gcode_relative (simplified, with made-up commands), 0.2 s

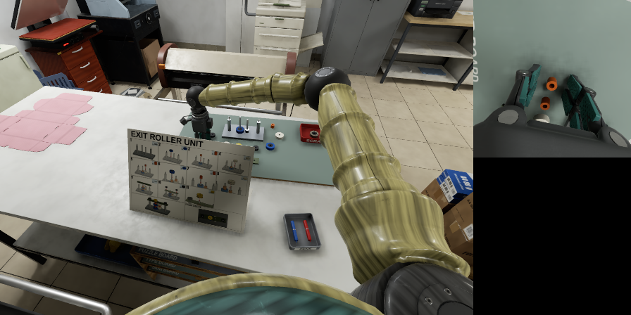R 895 -213 31, 0 0 -100, 85 -53 0, 51. Base. Head -24 46. Camera 124 -34 727, 64 -29 -72, -41 -91 0

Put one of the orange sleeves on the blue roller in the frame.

G91 G1 X-0.8 Y-0.1 Z-0.7
